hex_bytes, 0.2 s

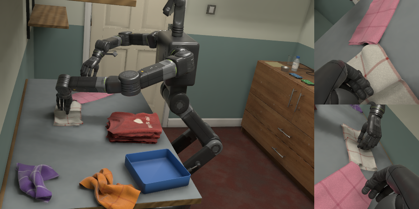R -301 696 1843, -6 98 -16, -37 -17 -91, 38, tips 15 20 124, 21 73 125, 4 73 126, -12 73 122, -27 75 109. L -361 769 1540, -1 100 2, 21 2 -98, 11, tips 15 -36 123, 21 -61 125, 4 -62 125, -12 -64 122, -28 -65 109. Base. Camera 784, 5 40 92, 99 -13 0

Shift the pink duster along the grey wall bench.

8008008008008008009AA8008008008008008008008008008008008008008008007FF80E7F7800800800AD27F884B8027FE7BF8028007BE8048007D98008027CD800800800800
